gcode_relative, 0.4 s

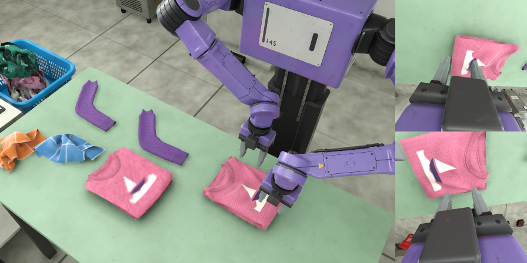R 354 24 913, 11 -1 -99, -1 -100 1, 51. L 462 147 909, -7 -12 -99, -1 -99 12, 51. Base. Camera 1013 258 1835, -54 -36 -76, -55 84 0

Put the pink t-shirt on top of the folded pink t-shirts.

T1 G91 G1 X-4.7 Y67.9 Z-19.0 A-2.8 B-0.4 C0.1 S50.6
T2 G91 G1 X7.0 Y4.0 Z-17.6 A0.2 B0.1 C-0.1 S50.7
